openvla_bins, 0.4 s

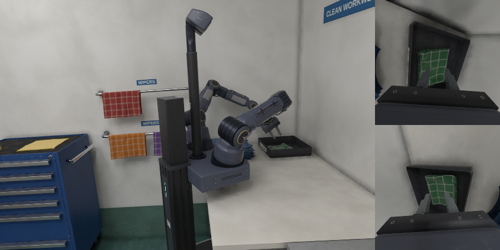R 599 69 1672, 57 74 36, -82 57 12, 36. L 587 37 1808, 58 78 22, 81 -59 -3, 36. Base. Camera 1420, -7 -97 -22

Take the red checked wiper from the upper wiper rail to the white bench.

113 106 112 126 122 132 90 108 106 120 128 123 131 86 128 128 128
